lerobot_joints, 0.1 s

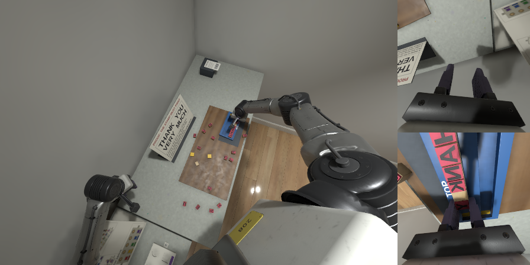R joints 33 49 -86 51 83 -36 69, 381 -524 41, 1 -2 -100, 90 43 0, 23. L joints 22 34 -43 115 41 -105 51, 400 190 297, 0 0 -100, 0 100 0, 40. Torso joints 722. Base. Head -40 69. Camera 203 -36 966, 28 -23 -93, -64 -77 0
{"right_j1.pos": 33.2, "right_j2.pos": 49.5, "right_j3.pos": -86.2, "right_j4.pos": 51.2, "right_j5.pos": 83.2, "right_j6.pos": -36.0, "right_j7.pos": 68.9, "right_grip.pos": 24, "left_j1.pos": 22.1, "left_j2.pos": 34.1, "left_j3.pos": -43.3, "left_j4.pos": 115.4, "left_j5.pos": 41.0, "left_j6.pos": -104.8, "left_j7.pos": 51.2, "left_grip.pos": 43, "t1.pos": 722.5, "forward.pos": 0.0, "left.pos": 0.0, "turn_left.pos": 0.0, "pan.pos": -39.8, "tilt.pos": 68.7}

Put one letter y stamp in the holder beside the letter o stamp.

{"right_j1.pos": 33.2, "right_j2.pos": 49.5, "right_j3.pos": -86.2, "right_j4.pos": 51.2, "right_j5.pos": 83.2, "right_j6.pos": -36.0, "right_j7.pos": 68.9, "right_grip.pos": 42, "left_j1.pos": 22.1, "left_j2.pos": 34.1, "left_j3.pos": -43.3, "left_j4.pos": 115.4, "left_j5.pos": 41.1, "left_j6.pos": -104.8, "left_j7.pos": 51.2, "left_grip.pos": 43, "t1.pos": 722.5, "forward.pos": 0.0, "left.pos": 0.1, "turn_left.pos": 0.0, "pan.pos": -39.7, "tilt.pos": 68.7}
